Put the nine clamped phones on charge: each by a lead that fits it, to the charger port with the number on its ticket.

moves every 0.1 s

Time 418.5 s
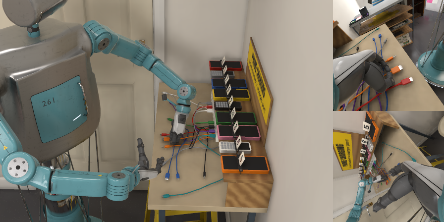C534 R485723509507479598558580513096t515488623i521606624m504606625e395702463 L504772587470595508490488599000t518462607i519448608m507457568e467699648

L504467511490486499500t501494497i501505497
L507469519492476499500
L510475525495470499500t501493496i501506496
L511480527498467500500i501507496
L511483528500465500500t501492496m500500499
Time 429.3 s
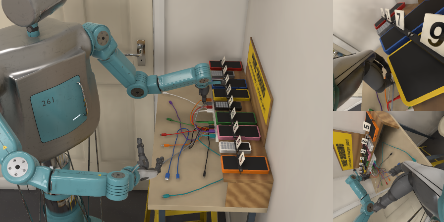C534 R485723509507480598558580513096t515488623i521606624m504606625e395702463 L541753637508600497507496400000t514460607i520447609m507455563e468721615

L503499499
hold
hold
L503500499
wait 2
Lt504491495i501510493m500501501
Lt504497497i500503496m500501505
Lt503505500i499495498m499501506
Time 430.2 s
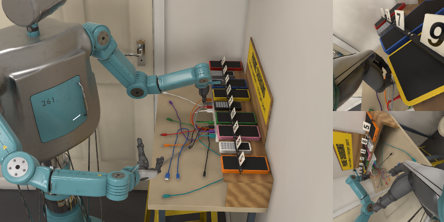C534 R485723509507480598558580513096t515488623i521606624m504606625e395702463 L541753636509600496507496400000t514460606i519447609m507456565e467721615

Lt504507501i499492499m499502508
Lt503508501i498492499m500501507
Lt502507501i498493500m500500502
L501500500i499497500m500500502
Lt503504500i500500501m500499502
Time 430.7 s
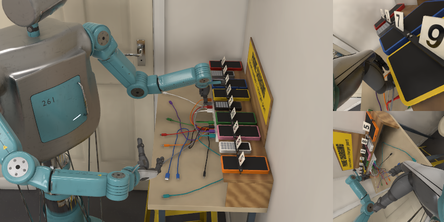C534 R485723509507480598558580513096t515488623i521606624m504606625e395702463 L542753636509600496506496400006t518468607i518437608m506457572e468721615

L499498500500500498500i500501500
L496494500500500495500
L489491500500503492500t499499500
L482489501501507490500t499498500i500501500
L476488502502510490500t499497500
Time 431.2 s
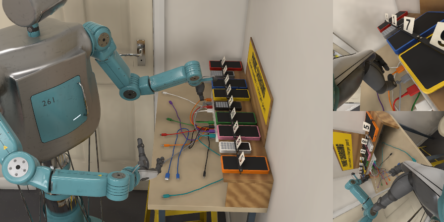C534 R485723509507479598558580513096t515488623i521606624m504606625e395702463 L537749636521598496499496400007t518469606i518438608m506456574e459724617

L474489502502511491500
L477491502502511493500
L483493502501508495500
L489496501501505497500
hold
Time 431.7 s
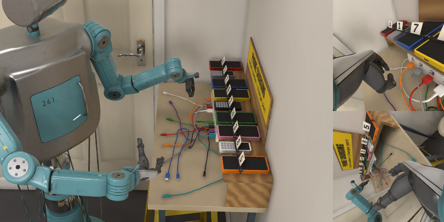C534 R485723509507479598558580513096t515488623i521606624m504606625e395702463 L528745637531595495484500401005t518467606i518439608m506456574e442727622

L499500500500501500500
hold
hold
L498500495500506500500t500502500i500499500
L496500490500514500500e486497511
L494501486500522500500e479495517
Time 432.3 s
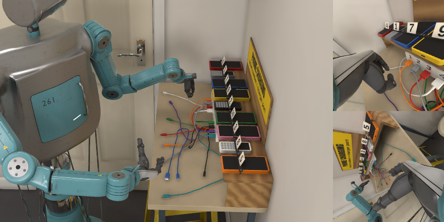C534 R485723509507480598558580513096t515488623i521606624m504606625e395702463 L527745635530595492474500403006t518468606i518438608m506456574e438727624

L493501483500527500500e476494519
L492501480500530500500e475491521
L491501478500532500500
L491501478500533500500
L491501478500534501500
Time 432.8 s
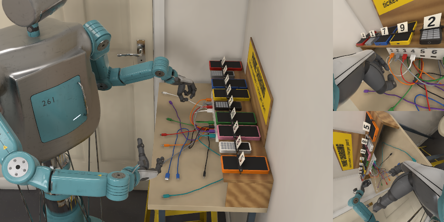C534 R485723509507479598558580513096t515488623i521606624m504606625e395702463 L523746624521595479428501431007t518469606i518438608m506456574e426722635

L492501477500534501500
L492501477499533500500
L492501478499533500500
L492501478500533500500
L493502477500533500500
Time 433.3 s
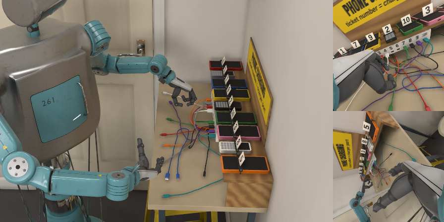C534 R485723509507479598558580513096t515488623i521606624m504606625e395702463 L518746611505596472401500485007t518469606i518438608m506456574e424711649

L494503477500533500500
L494506477500533500500
L495509477499534500500
L496510476499533500500
L497510476500533500500
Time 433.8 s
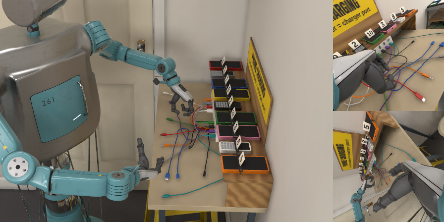C534 R485723509507480598558580513096t515488623i521606624m504606625e395702463 L514750599487596474410500544007t518469606i518438608m506456574e436699658

L496510476500533500500
L496511477500533500500
L495511477500533500500
L495510476500533499500
L495510475500533499500
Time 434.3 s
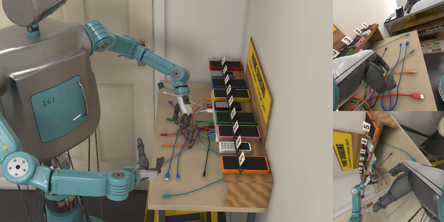C534 R485723509507480598558580513096t515488623i521606624m504606625e395702463 L511756586475596486452500588007t518469606i518438608m506456574e457696656

L495510476500532500500
L496509479500530500500
L496508482500526500500
L497506485500519499500
L497504489500513499500
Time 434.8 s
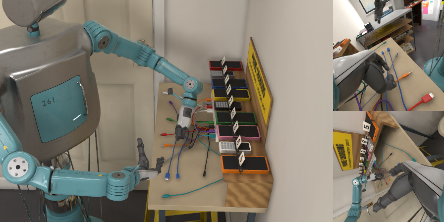C534 R485723509507480598558580513096t515488623i521606624m504606625e395702463 L509760577472596499498500600007t518469606i518438608m506456574e472699644

L498502495500507500500
hold
L500501500
L500501500500500500500
hold
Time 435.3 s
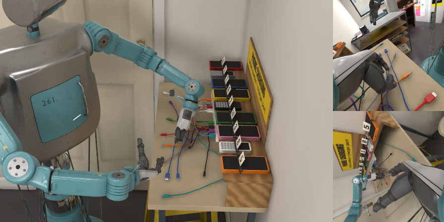C534 R485723509507480598558580513096t515488623i521606624m504606625e395702463 L508761575473596502507500600007t518469606i518438608m506456574e473700642

hold
hold
L495507502500497500500
L490515505500494500500
L486522507500492500500
L487524507500492500500
